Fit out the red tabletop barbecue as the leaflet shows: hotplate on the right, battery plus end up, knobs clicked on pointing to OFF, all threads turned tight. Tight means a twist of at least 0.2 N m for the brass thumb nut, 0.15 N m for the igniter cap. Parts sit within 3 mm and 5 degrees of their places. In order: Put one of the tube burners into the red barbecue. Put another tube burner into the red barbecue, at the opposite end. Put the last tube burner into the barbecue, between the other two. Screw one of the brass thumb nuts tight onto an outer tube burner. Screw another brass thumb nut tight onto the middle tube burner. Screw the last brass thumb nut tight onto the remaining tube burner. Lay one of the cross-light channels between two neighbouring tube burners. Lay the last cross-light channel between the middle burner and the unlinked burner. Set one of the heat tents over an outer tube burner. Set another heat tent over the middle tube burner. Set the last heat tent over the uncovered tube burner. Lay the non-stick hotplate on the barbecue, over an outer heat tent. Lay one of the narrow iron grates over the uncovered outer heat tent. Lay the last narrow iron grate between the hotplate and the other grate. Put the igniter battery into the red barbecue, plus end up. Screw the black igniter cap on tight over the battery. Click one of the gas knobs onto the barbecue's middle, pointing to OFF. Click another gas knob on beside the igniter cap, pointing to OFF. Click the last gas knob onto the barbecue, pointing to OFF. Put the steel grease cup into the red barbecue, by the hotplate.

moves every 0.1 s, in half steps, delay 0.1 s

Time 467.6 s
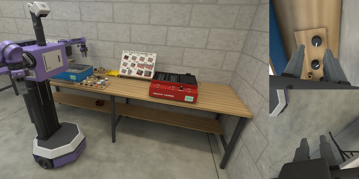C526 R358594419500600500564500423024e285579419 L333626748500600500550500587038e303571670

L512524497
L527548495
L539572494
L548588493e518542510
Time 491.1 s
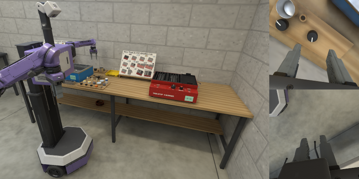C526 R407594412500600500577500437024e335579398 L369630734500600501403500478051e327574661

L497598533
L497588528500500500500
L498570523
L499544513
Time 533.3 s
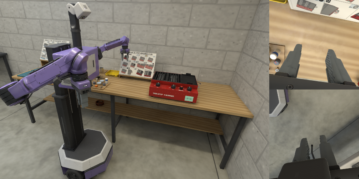C526 R445594393500600500567500426024e371579389 L475608659501600500597499477048e399583649

L396488597501460502500
L396488594501460502500
L394490591500460500500
L393490589500460500500
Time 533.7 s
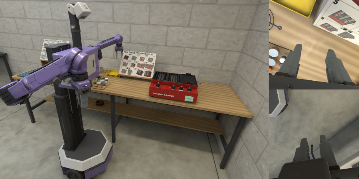C526 R445594393500600500567500426024e371579389 L457606675501600500600499501048e386581645

L393488589500460500500
L393488589501460502500e474494486
L393488589501460502500e480500487
L392490587501460502500
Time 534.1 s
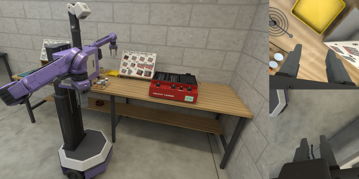C526 R445594393500600500567500426024e371579389 L439604691501600500597499525048e379579641

L392490587501460502500
L392490587501460502500e497478499
L392492587501460502500
L393500589503460501500
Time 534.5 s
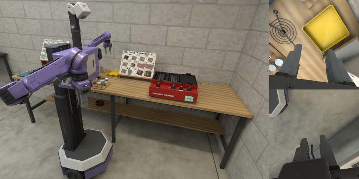C526 R445594393500600500567500426024e371579389 L420602706501600499588500547048e378578640

L399522583503464501500
L412554574503468501500
L434590556501476502500e532556513
L460616537501484502500e524570504
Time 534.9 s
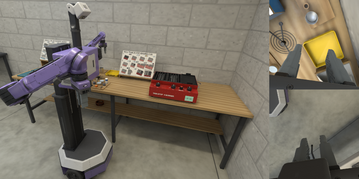C526 R445594393500600500567500426024e371579389 L403606719501600500576499565048e381578642

L481632519501492502500e513578494
L495638508e506576487
L501632502e505570485
L503618501e506556487
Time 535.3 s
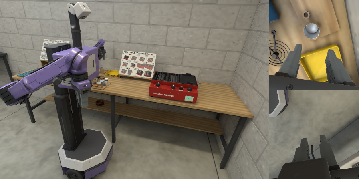C526 R445594393500600500567500426024e371579389 L398629723501600499572500569048e385590642

L503592501e507542489
L500562500e505528492
L500532500
L500512500
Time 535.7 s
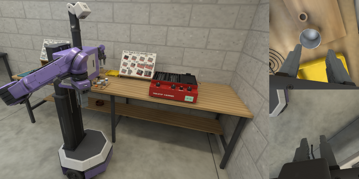C526 R445594393500600500567500426024e371579389 L399645723500600500572500569048e386598641

hold
hold
hold
L493508500500500500514
L484518501
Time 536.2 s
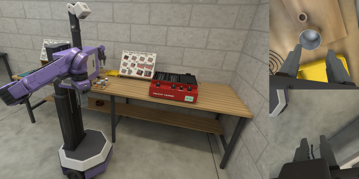C526 R445594393500600500567500426024e371579389 L399645723500600500572500569048e386599640

L477532501
L479542501
L487544501
L494540502
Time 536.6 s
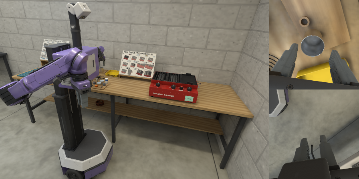C526 R445594393500600500567500426024e371579389 L396650723500600500572500569062e386600640

L498530501
L500522500
hold
L500506500
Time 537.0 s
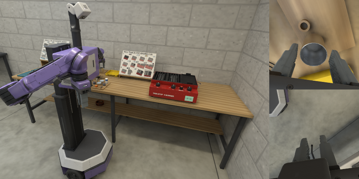C526 R445594393500600500567500426024e371579389 L395656723500600500572500569062e387601640

hold
hold
hold
L500500500500500500482
hold
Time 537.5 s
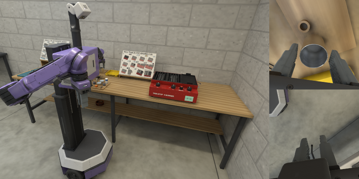C526 R445594393500600500567500426024e371579389 L395657723500600500572500569062e387601640

hold
hold
L500496500
L500482500e501502497
L500462500
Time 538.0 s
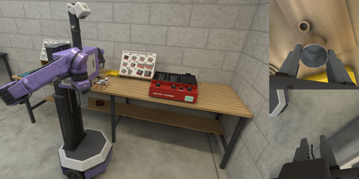C526 R445594393500600500567500426024e371579389 L395657723500600500572500569048e387601640

L500426500
L499394498
L499372498e486454509
L499364498e493448511
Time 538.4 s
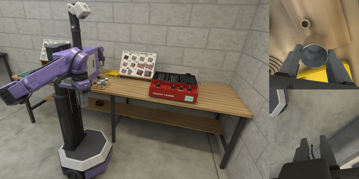C526 R445594393500600500567500426024e371579389 L395646723500600500572500569048e385598640

L500362500e500440514
L502360499e499426517
L505362497500502500500e500424514
L510362494500508500500
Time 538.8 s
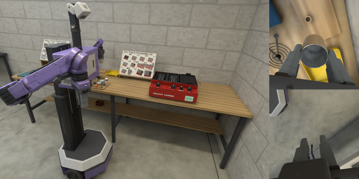C526 R445594393500600500567500426024e371579389 L395623723500600500572499569048e384588642

L530370484500524500500e496416505
L550384471500544500500e488412496
L575418457500564500500e481436488
L589450446498576501500e484468489
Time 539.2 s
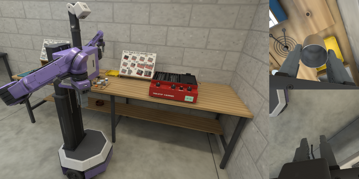C526 R445594393500600500567500426024e371579389 L399600721500600501580499560048e383574643

L598478442498582501500e487488491
L603492442497584499500e495496496
L601500443499586498500e496502498
L600502441499586498500e505504504
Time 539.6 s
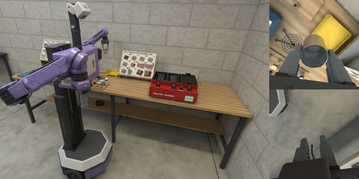C526 R445594393500600500567500426024e371579389 L415593712499600501598500517048e380569642

L604500439499586498500e511502507
L607502437497586499500e518500510
L615500435497584499500e524492511
L618500432500580500500
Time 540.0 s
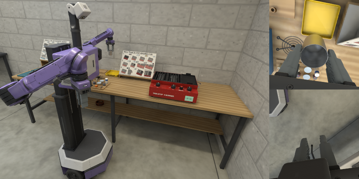C526 R445594393500600500567500426024e371579389 L432593701500600501594500467048e382570642

L622500430500572500500
L622500430500566500500e549492521
L622498430499558498500e556486521
L620500429499554498500e561492521
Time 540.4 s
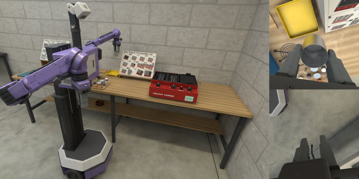C526 R445594393500600500567500426024e371579389 L453593690500600501570501429048e389569646

L620500429499552498500
L620500429500552500500
L620500431500552500500
L620500431500550500500
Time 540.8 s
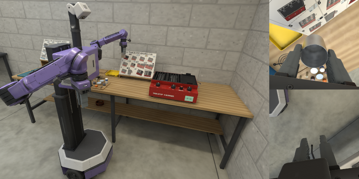C526 R445594393500600500567500426024e371579389 L474593677500600500544500410048e401568650

L620498431499548498500
L620498431499544498500
L619500430502538499500
L620500429502532499500
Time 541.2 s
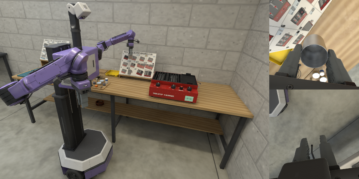C526 R445594393500600500567500426024e371579389 L495593666500600500516500401048e418569652

L622500430502522499500
L620498431499516498500
L620498431
L620498431e613494447
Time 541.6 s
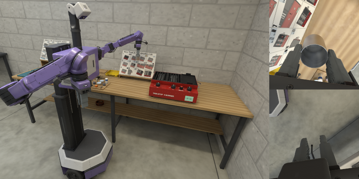C526 R445594393500600500567500426024e371579389 L516593654499600500499500400048e439572648

L620500431502500499500e610484438
L620498431e606476428
L618508432e604480418
L611522437
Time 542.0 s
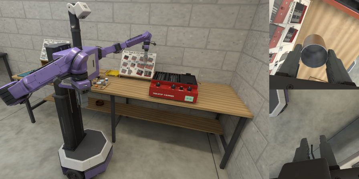C526 R445594393500600500567500426024e371579389 L537594642499600499497499400048e460570638

L585548451
L555566470
L526562488
L509546499
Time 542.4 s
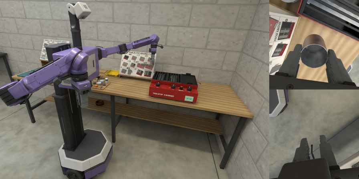C526 R445594393500600500567500426024e371579389 L553600632499600500497500400048e473570626

L500522504
hold
hold
hold
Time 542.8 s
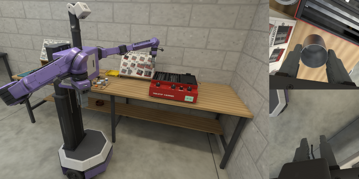C526 R445594393500600500567500426024e371579389 L554606632500600500498500400048e473572626

hold
B500500499
B500500489
B500500472
R498500497 L501500494 B500500452
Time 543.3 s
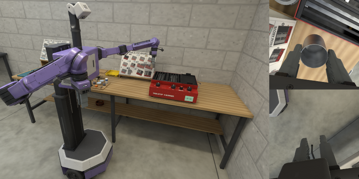C526 R444594393500600500567500426024e370579389 L555606631500600500497500400048e473572626

R497502495 B500500442
L500498493 B500500441
R497500499 B500500450
B500500467
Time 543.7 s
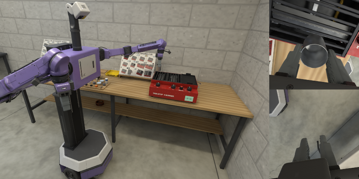C526 R425594385500600500556500417024e351579393 L569606605500600500483500401048e488572612

R500498504
R504498502 L500500507 B505500501
R504500502 B513500505
B524500508
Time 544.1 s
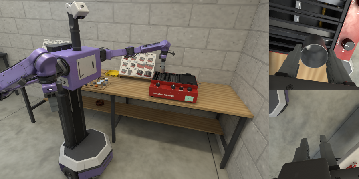C526 R417594384500600500550500414024e344579395 L573606594500600500477500403048e493572605

B532500512
B541501517
B548501519
B555502520
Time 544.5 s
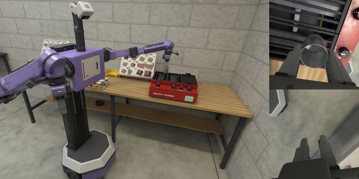C526 R430594379500600500552500414024e357579390 L583606592500600500478500402048e503572602

B561502519
R503500498 L500502500 B567502520
L502502499 B571502519
B574503521
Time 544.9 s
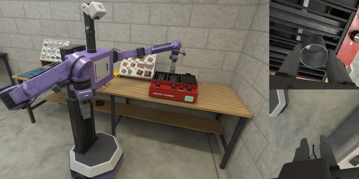C526 R458594372500600500556500417024e385579379 L601606592500600500483500401048e520572598

B576503521
B578503519
B578502517
B577502517
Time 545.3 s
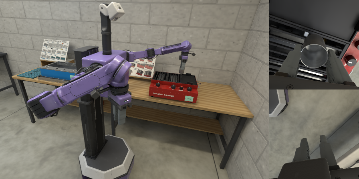C526 R495594365500600500560500420024e421579367 L624606593500600500489500401048e543572594

B575502516
B571502517
B567502515
L498498501 B562502514
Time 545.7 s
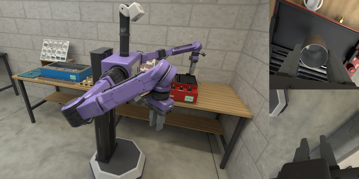C526 R531594359500600500564500424024e456579358 L649606593500600500494500400048e567572591

R496500500 B556501512
B549501510
B541501508
R496498500 B534501508
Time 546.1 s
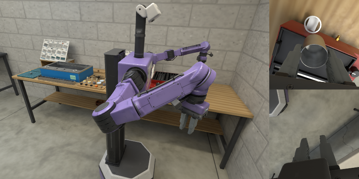C526 R558594356500600500567500426024e484579352 L667607594500600500498500400048e586572589

B525501505
B516501502
hold
hold
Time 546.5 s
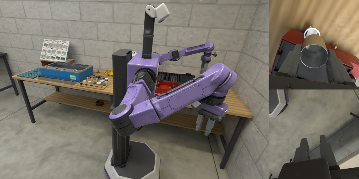C526 R571594355500600500569500427024e497579349 L676607595500600500500500400048e594572588

hold
hold
hold
hold
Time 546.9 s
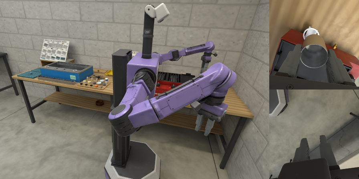C526 R570594354500600500568500427024e496579349 L676606595500600500499500400048e595572588

hold
hold
hold
hold
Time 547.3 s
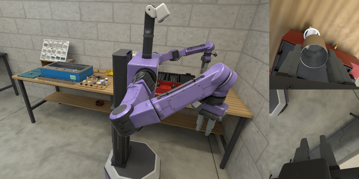C526 R571594354500600500569500427024e497579349 L675606595500600500500500400048e595572588

hold
L494510502 B500500500
L488524503
L478552507500498500500
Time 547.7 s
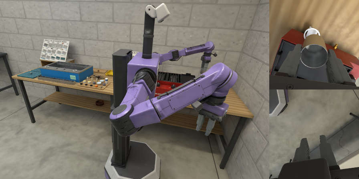C526 R571594355500600500569500427024e497579349 L675606595500600500500500400048e594572588

L475574509
L479590508
L489594505
L497586502
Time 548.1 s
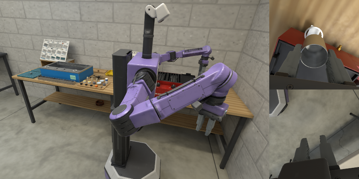C526 R571594355500600500569500427024e497579349 L672618597500600500500500400048e589576594

L500578500
L500558500e496526500
L500542500e497520499
L500526500
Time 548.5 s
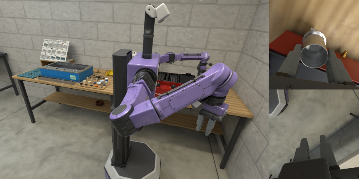C526 R571594354500600500569500427024e497579349 L671632597500600500500500400048e588580595

L499518498
L499510498
hold
hold
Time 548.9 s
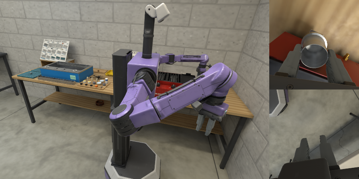C526 R571594355500600500569500427024e497579349 L671636597500600500500500400048e587582595

hold
L500510500
L500520500
L500534500
L500536500
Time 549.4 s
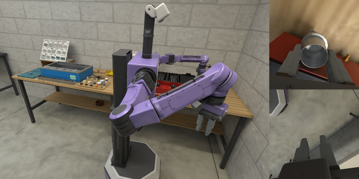C526 R571594355500600500569500427024e497579349 L671637597500600500500500400048e587583595

L500534500
L498526501
hold
L500506500
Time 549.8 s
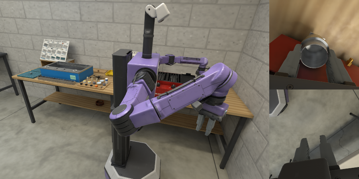C526 R571594355500600500569500427024e497579349 L671643597500600500500500400048e588584594

hold
hold
hold
L500500500500500500512
hold
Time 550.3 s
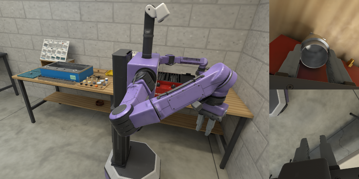C526 R571594355500600500569500427024e497579349 L671644597500600500500500400048e588584594

L500500500
hold
L500492500
L500478500
L500450500
